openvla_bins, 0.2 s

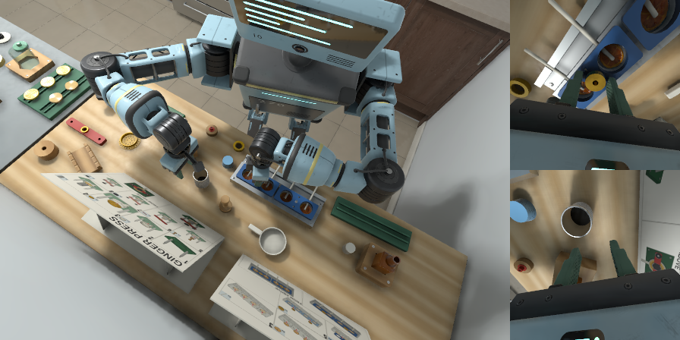R -221 -5 860, -8 44 90, -50 76 -42, 46. L 11 24 919, -8 44 89, -5 89 -45, 38. Base. Camera 888, 8 -44 -89

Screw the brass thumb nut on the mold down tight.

128 128 128 128 128 128 107 128 128 127 135 92 55 89 128 128 128
